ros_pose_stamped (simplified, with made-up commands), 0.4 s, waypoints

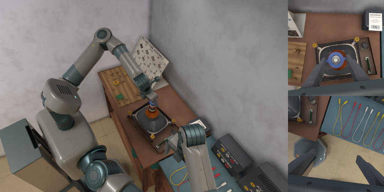R 348 -400 379, 0 0 -100, 0 -100 0, 128. L 555 -1 257, 36 1 -93, 1 -100 -1, 62. Base. Camera 54 -508 1144, 42 50 -76, 78 -63 2
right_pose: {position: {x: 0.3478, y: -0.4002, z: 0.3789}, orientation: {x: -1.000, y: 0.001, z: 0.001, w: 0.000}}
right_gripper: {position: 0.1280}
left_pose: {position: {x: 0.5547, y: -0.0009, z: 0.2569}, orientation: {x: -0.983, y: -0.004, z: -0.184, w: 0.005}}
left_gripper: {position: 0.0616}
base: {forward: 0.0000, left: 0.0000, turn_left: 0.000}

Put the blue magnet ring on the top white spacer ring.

right_pose: {position: {x: 0.3477, y: -0.4003, z: 0.3789}, orientation: {x: -1.000, y: 0.001, z: 0.001, w: 0.000}}
left_pose: {position: {x: 0.5545, y: -0.0018, z: 0.2398}, orientation: {x: -0.983, y: -0.004, z: -0.183, w: 0.006}}
left_gripper: {position: 0.0537}
base: {forward: 0.0001, left: -0.0002, turn_left: 0.000}
